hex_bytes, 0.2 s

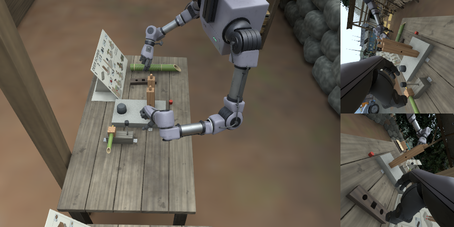R -111 1186 1402, -35 92 -17, 10 -14 -98, 70, tips 15 5 125, 24 89 126, 5 89 125, -11 40 66, -27 38 60. L -78 1075 841, -57 82 0, 0 1 -100, 55, tips 15 -12 124, 24 -81 125, 5 -82 126, -11 -41 66, -27 -38 59. Base. Camera 1327, 4 76 64, 100 -5 0

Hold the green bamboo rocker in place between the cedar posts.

8E25DF7D97E183A8614668008008008008008008008008008008008008008008007FC8028028008008006EA800800800800800800800800800800800800800800800800800800
